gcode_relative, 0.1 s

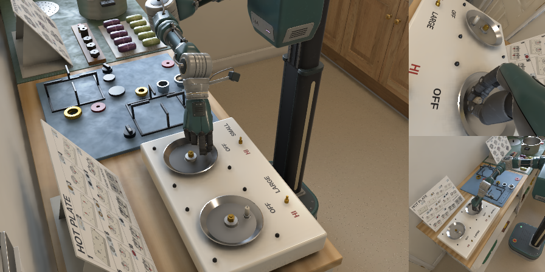R 453 306 959, -1 0 -100, 38 92 0, 1, tips 15 40 124, 23 53 125, 5 58 124, -10 43 56, -22 42 51. Base. Camera 838 1126 1767, -32 -69 -65, -90 44 -2

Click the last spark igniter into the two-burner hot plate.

G91 G1 X-0.1 Y-0.4 Z3.7 A0.0 B0.0 C0.0 S0.0
